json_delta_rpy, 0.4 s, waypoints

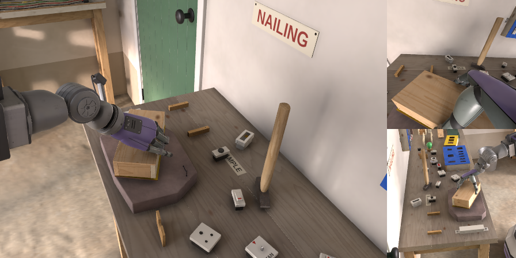R 649 208 94, 15 46 -88, 89 -45 -8, 92, tips 16 -10 122, 21 99 120, 4 96 123, -12 98 120, -30 118 85. Base. Camera 481 -378 601, 37 70 -62, 90 -44 3

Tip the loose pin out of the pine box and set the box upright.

{"arm": {"position": {"x": -13.2, "y": -8.3, "z": 6.3}, "rotation": {"roll": 4.7, "pitch": 8.6, "yaw": 3.0}, "grip": 0.83, "thumb": {"thumb_x": -3.1, "thumb_y": 21.0, "thumb_z": 0.0}, "index": {"index_x": -0.8, "index_y": -22.0, "index_z": 3.0}, "middle": {"middle_x": 0.0, "middle_y": -15.7, "middle_z": -0.2}, "ring": {"ring_x": 0.6, "ring_y": -3.1, "ring_z": 0.7}, "little": {"little_x": -0.2, "little_y": 0.3, "little_z": -0.2}}}
